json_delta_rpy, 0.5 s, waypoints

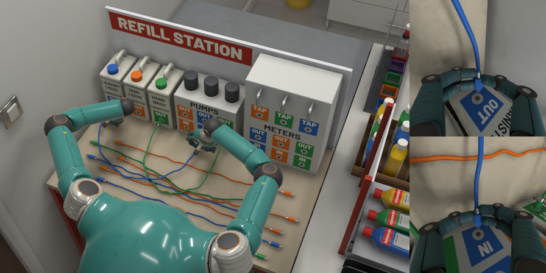R 594 111 46, 24 39 -89, -1 92 40, 8, tips 0 -14 130, 12 9 131, -12 13 131. L 598 534 46, 25 64 -72, 7 73 68, 7, tips 0 14 130, 12 -9 130, -12 -12 131. Base. Camera -535 -463 1623, 58 28 -77, 40 -92 -3

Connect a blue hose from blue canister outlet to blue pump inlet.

{"right": {"position": {"x": 10.8, "y": -1.0, "z": -0.7}, "rotation": {"roll": 0.1, "pitch": -0.1, "yaw": 0.4}, "grip": 0.00, "thumb": {"thumb_x": 0.0, "thumb_y": 25.7, "thumb_z": -22.0}, "index": {"index_x": 0.0, "index_y": -21.6, "index_z": -16.4}, "middle": {"middle_x": 0.0, "middle_y": -25.7, "middle_z": -17.3}}, "left": {"position": {"x": 11.1, "y": -1.5, "z": 0.7}, "rotation": {"roll": 0.3, "pitch": 1.0, "yaw": 0.0}, "grip": 0.00, "thumb": {"thumb_x": 0.0, "thumb_y": -25.6, "thumb_z": -21.8}, "index": {"index_x": 0.0, "index_y": 21.0, "index_z": -14.8}, "middle": {"middle_x": 0.0, "middle_y": 24.4, "middle_z": -16.7}}, "base": {"forward": -0.1, "left": -0.1, "turn_left": 0.0}}
